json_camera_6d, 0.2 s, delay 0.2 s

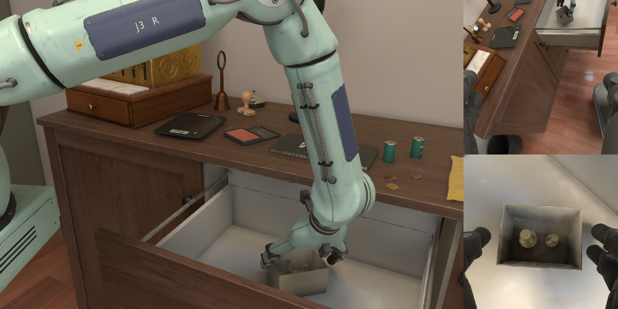R 150 225 900, -12 58 81, 97 -9 21, 128, tips 0 -76 177, 15 74 178, -15 74 178. L -590 -241 842, 75 54 37, -10 65 -76, 152, tips 0 92 177, 15 -91 178, -15 -91 178. Camera 645, 0 -92 -39
{"right": {"position": [0.150, 0.225, 0.900], "rotation": [-0.193, -0.813, 0.549, 0.974, -0.089, 0.210], "gripper": 0.128, "thumb": [0.000, -0.076, 0.177], "index": [0.015, 0.074, 0.178], "middle": [-0.015, 0.074, 0.178]}, "left": {"position": [-0.590, -0.241, 0.842], "rotation": [0.650, -0.535, -0.539, -0.096, 0.646, -0.758], "gripper": 0.152, "thumb": [0.000, 0.092, 0.177], "index": [0.015, -0.091, 0.178], "middle": [-0.015, -0.091, 0.178]}}

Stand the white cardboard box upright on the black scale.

{"right": {"position": [0.148, 0.248, 0.918], "rotation": [-0.193, -0.812, 0.550, 0.974, -0.091, 0.207], "gripper": 0.130, "thumb": [0.000, -0.076, 0.177], "index": [0.015, 0.075, 0.178], "middle": [-0.015, 0.075, 0.178]}, "left": {"position": [-0.591, -0.241, 0.842], "rotation": [0.650, -0.535, -0.539, -0.097, 0.646, -0.758], "gripper": 0.152, "thumb": [0.000, 0.092, 0.177], "index": [0.015, -0.091, 0.178], "middle": [-0.015, -0.091, 0.178]}}
